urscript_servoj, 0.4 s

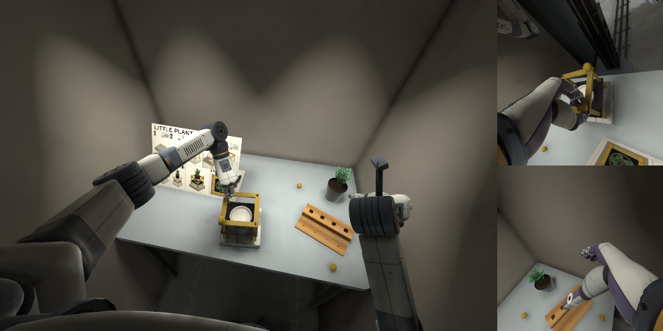R joints 6 13 -17 130 -32 -102 103, 499 -270 1161, 64 6 -76, 9 -100 0, 96, tips 15 -12 123, 21 106 124, 4 106 125, -13 107 122, -28 104 102. L joints 56 23 -61 51 89 -100 -121, 545 181 1009, 0 -1 -100, 81 59 0, 17, tips 15 -32 124, 24 -64 125, 6 -63 125, -10 -43 56, -22 -41 51. Torso joints 938. Base. Camera 128 15 1648, 65 13 -75, 19 -98 0
servoj([0.0999, 0.2198, -0.2965, 2.2613, -0.5655, -1.7793, 1.7913]) # right
rq_move(0) # right
set_thumb([0.015, -0.012, 0.123]) # right
set_index([0.021, 0.106, 0.124]) # right
set_middle([0.004, 0.106, 0.125]) # right
set_ring([-0.013, 0.107, 0.122]) # right
set_little([-0.028, 0.104, 0.102]) # right
servoj([0.9759, 0.3946, -1.0684, 0.8870, 1.5575, -1.7380, -2.1108]) # left
rq_move(210) # left
set_thumb([0.015, -0.032, 0.124]) # left
set_index([0.024, -0.064, 0.125]) # left
set_middle([0.006, -0.063, 0.125]) # left
set_ring([-0.010, -0.043, 0.056]) # left
set_little([-0.022, -0.041, 0.051]) # left
set_torso([0.938])
set_base([0.000, 0.000, 0.0000])

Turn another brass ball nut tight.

servoj([0.0989, 0.2195, -0.2975, 2.2637, -0.5659, -1.7799, 1.7911]) # right
servoj([1.0668, 0.2591, -1.2359, 0.7592, 1.4051, -1.9194, -2.6303]) # left
rq_move(250) # left
set_thumb([0.016, -0.047, 0.119]) # left
set_index([0.023, -0.056, 0.123]) # left
set_middle([0.006, -0.057, 0.122]) # left
set_little([-0.021, -0.041, 0.051]) # left
